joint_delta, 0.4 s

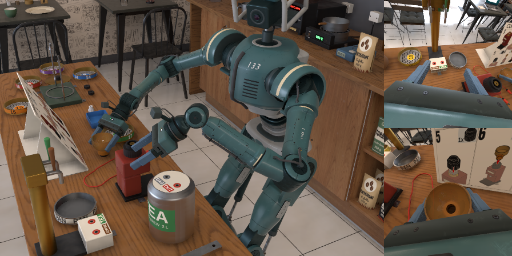R joints 39 58 -57 97 -132 27 19, 581 -263 53, 74 35 -57, 42 -91 -1, 82. L joints 57 45 -40 106 -127 68 21, 602 192 270, 74 -33 -59, -40 -92 0, 82. Torso joints 387. Base. Camera 961 1170 934, -42 -77 -49, -88 47 1

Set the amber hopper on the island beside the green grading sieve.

R500499499499501500500492 L543406445417411567579500 B500500500
